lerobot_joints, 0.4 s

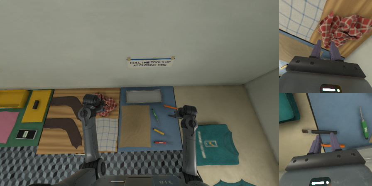R joints -14 -3 11 104 -1 -90 -11, 341 -304 79, 0 1 -100, -1 100 1, 32. L joints -5 -5 14 105 -24 -100 -62, 394 282 135, 0 0 -100, 94 33 0, 30. Torso joints 612. Base. Head 0 69. Camera 216 0 919, 36 0 -93, 0 -100 0
{"right_j1.pos": -14.0, "right_j2.pos": -3.2, "right_j3.pos": 11.2, "right_j4.pos": 104.4, "right_j5.pos": -1.3, "right_j6.pos": -90.2, "right_j7.pos": -10.8, "right_grip.pos": 34, "left_j1.pos": -4.6, "left_j2.pos": -5.4, "left_j3.pos": 14.1, "left_j4.pos": 105.0, "left_j5.pos": -23.7, "left_j6.pos": -100.1, "left_j7.pos": -61.6, "left_grip.pos": 32, "t1.pos": 611.9, "forward.pos": 0.0, "left.pos": 0.0, "turn_left.pos": 0.0, "pan.pos": 0.1, "tilt.pos": 68.8}

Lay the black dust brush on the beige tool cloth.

{"right_j1.pos": -13.0, "right_j2.pos": -3.7, "right_j3.pos": 16.7, "right_j4.pos": 102.7, "right_j5.pos": -17.2, "right_j6.pos": -89.4, "right_j7.pos": -33.1, "right_grip.pos": 34, "left_j1.pos": -2.5, "left_j2.pos": -3.9, "left_j3.pos": 8.2, "left_j4.pos": 99.8, "left_j5.pos": -29.0, "left_j6.pos": -97.6, "left_j7.pos": -66.9, "left_grip.pos": 32, "t1.pos": 611.9, "forward.pos": 0.0, "left.pos": 0.1, "turn_left.pos": 0.0, "pan.pos": 0.1, "tilt.pos": 68.7}
